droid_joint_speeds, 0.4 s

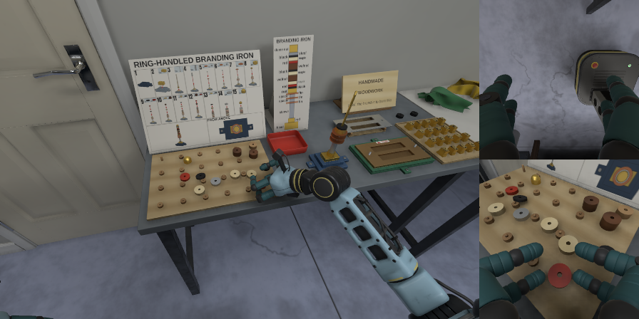R joints 2 30 -10 116 52 -54 67, 526 -150 811, 64 56 -53, 66 -75 0, 31, tips 19 -24 109, 19 24 109, -19 24 109, -19 -24 109. L joints 85 114 -105 143 -105 76 -59, 251 370 788, 0 0 -100, 0 -100 0, 112, tips 19 66 131, 19 -66 131, -19 -66 131, -19 66 131. Torso joints 599. Base. Head -12 45. Camera 131 -16 1302, 69 -15 -71, -21 -98 0

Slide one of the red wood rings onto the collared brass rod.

[0.00, 0.00, 0.00, 0.00, 0.00, 0.00, 0.00, 0.81, 0.000, 0.014, 0.000, 0.000, -0.014, 0.001, 0.000, -0.013, 0.000, 0.000, 0.013, 0.000, 0.00, 0.00, 0.00, 0.00, 0.00, 0.00, 0.00, 0.00, 0.000, 0.000, 0.000, 0.000, 0.000, 0.000, 0.000, 0.000, 0.000, 0.000, 0.000, 0.000, 0.000, 0.000, 0.000, 0.000, 0.00, 0.00]
